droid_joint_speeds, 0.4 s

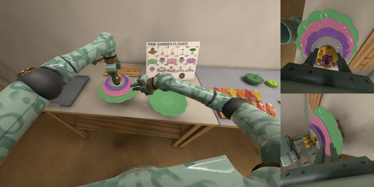R joints 55 38 -63 105 71 -45 103, 534 -36 146, 46 71 -52, -29 -43 -85, 18. L joints 89 3 -79 44 115 -113 162, 607 64 168, 0 -1 -100, 100 -9 1, 57. Torso joints 367. Base. Camera 132 -13 551, 65 -11 -76, -16 -99 0

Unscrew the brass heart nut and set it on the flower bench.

[0.00, 0.00, 0.00, 0.00, 0.00, 0.00, 0.00, 0.84, 0.00, 0.03, 0.00, 0.06, -0.01, 0.01, 0.03, 0.36, 0.000, 0.000, 0.000, 0.000]
